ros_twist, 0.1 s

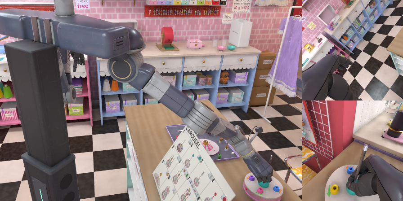R 425 -695 75, 41 -26 -88, -53 -85 0, 0, tips 15 40 125, 16 53 126, 6 44 74, -10 40 66, -21 40 59. L 410 369 359, 0 0 -100, -92 -39 1, 96, tips 15 12 123, 21 -106 124, 4 -106 125, -13 -107 122, -28 -104 102. Base. Camera -587 -718 858, 77 46 -44, 53 -85 3

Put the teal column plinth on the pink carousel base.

right_twist: {linear: {x: 0.005, y: 0.020, z: 0.002}, angular: {x: 0.01, y: 0.00, z: -0.09}}
right_gripper: {position: 0.001}
right_thumb: {thumb_x: 0.005, thumb_y: 0.063, thumb_z: -0.029}
right_index: {index_x: 0.014, index_y: -0.084, index_z: -0.033}
right_middle: {middle_x: 0.000, middle_y: 0.000, middle_z: -0.016}
right_ring: {ring_x: 0.001, ring_y: -0.002, ring_z: -0.022}
right_little: {little_x: -0.001, little_y: 0.000, little_z: -0.010}
left_twist: {linear: {x: 0.000, y: 0.000, z: 0.000}, angular: {x: 0.00, y: 0.00, z: 0.00}}
left_gripper: {position: 0.096}
left_thumb: {thumb_x: 0.000, thumb_y: 0.000, thumb_z: 0.000}
left_index: {index_x: 0.000, index_y: 0.000, index_z: 0.000}
left_middle: {middle_x: 0.000, middle_y: 0.000, middle_z: 0.000}
left_ring: {ring_x: 0.000, ring_y: 0.000, ring_z: 0.000}
left_little: {little_x: 0.000, little_y: 0.000, little_z: 0.000}
cmd_vel: {linear: {x: 0.000, y: 0.000}, angular: {z: 0.00}}
